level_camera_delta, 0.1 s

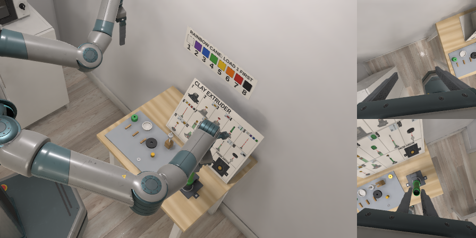R 234 1232 647, 0 100 0, 23 0 -97, 29. L -152 1124 1270, 0 100 0, 52 0 -85, 128. Base. Camera 1434, 11 81 58, 99 -13 0

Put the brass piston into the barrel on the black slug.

R479483517500500500501 L500500500500500500500 B500500500
